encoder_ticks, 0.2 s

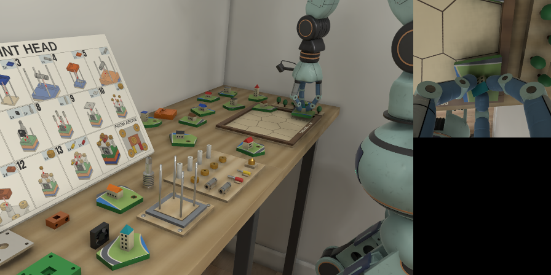R joints 27 19 135 -5 16 98, 279 -181 46, -1 -10 -100, -49 -87 9, 14, tips 0 -16 146, 12 8 145, -13 7 147. Torso joints 269. Base. Camera -28 1026 380, 45 -82 -36, -86 -50 7
2356,2266,3585,1986,2236,3160,14,0,-16,146,12,8,145,-13,7,147,269,0,0,2048

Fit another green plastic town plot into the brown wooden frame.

2370,2271,3573,2057,2259,3072,0,0,-8,143,7,5,143,-4,-2,141,269,0,0,2048
